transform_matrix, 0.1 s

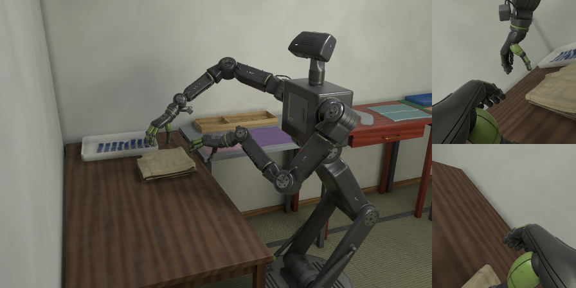R 626 -341 203, 20 9 -98, 88 42 22, 79, tips 15 0 124, 21 94 126, 4 94 125, -12 94 122, -28 95 107. L 470 -191 180, 45 -32 -83, -76 35 -55, 79, tips 15 0 125, 21 -94 125, 4 -94 125, -13 -94 122, -28 -93 108. Base. Camera 930 1434 899, -29 -88 -37, -95 32 -1
right matrix: -0.432 0.880 0.197 0.626 0.902 0.422 0.092 -0.341 -0.002 0.218 -0.976 0.203; gripper: 0.079; thumb: 0.015 0.000 0.124; index: 0.021 0.094 0.126; middle: 0.004 0.094 0.125; ring: -0.012 0.094 0.122; little: -0.028 0.095 0.107
left matrix: -0.465 -0.762 0.451 0.470 -0.881 0.346 -0.324 -0.191 0.091 -0.548 -0.832 0.180; gripper: 0.079; thumb: 0.015 0.000 0.125; index: 0.021 -0.094 0.125; middle: 0.004 -0.094 0.125; ring: -0.013 -0.094 0.122; little: -0.028 -0.093 0.108
base: 0.000 0.000 0.000

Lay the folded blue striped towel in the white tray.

right matrix: -0.432 0.881 0.195 0.630 0.902 0.422 0.093 -0.341 0.000 0.216 -0.976 0.200; thumb: 0.015 0.000 0.125; ring: -0.012 0.095 0.122; little: -0.027 0.096 0.107
left matrix: -0.465 -0.764 0.448 0.473 -0.881 0.346 -0.324 -0.191 0.092 -0.545 -0.833 0.178; ring: -0.013 -0.095 0.122; little: -0.028 -0.095 0.107
base: 0.001 0.000 -0.002
